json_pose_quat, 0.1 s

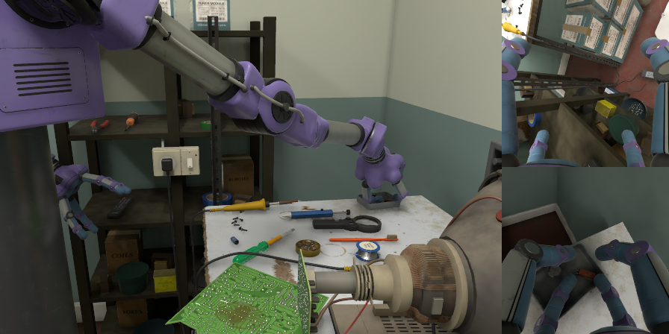R 908 -346 795, 67 1 -74, -26 -94 -24, 48, tips 0 -34 179, 34 0 179, 0 34 179, -34 0 179. L 332 280 744, 43 -64 -64, -90 -36 -24, 195, tips 0 110 179, 110 0 179, 0 -110 179, -110 0 179. Camera -247 -779 1233, 73 62 -30, 65 -76 0
{"right": {"position": [0.908, -0.346, 0.795], "rotation": [0.067, -0.919, 0.167, -0.351], "gripper": 0.048, "thumb": [0.000, -0.034, 0.179], "index": [0.034, 0.000, 0.179], "middle": [0.000, 0.034, 0.179], "ring": [-0.034, 0.000, 0.179]}, "left": {"position": [0.332, 0.280, 0.744], "rotation": [0.137, 0.720, -0.548, 0.403], "gripper": 0.195, "thumb": [0.000, 0.110, 0.179], "index": [0.110, 0.000, 0.179], "middle": [0.000, -0.110, 0.179], "ring": [-0.110, 0.000, 0.179]}}

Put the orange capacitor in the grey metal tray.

{"right": {"position": [0.910, -0.345, 0.799], "gripper": 0.054, "thumb": [0.000, -0.036, 0.179], "index": [0.036, 0.000, 0.179], "middle": [-0.001, 0.037, 0.179], "ring": [-0.038, 0.000, 0.180]}}
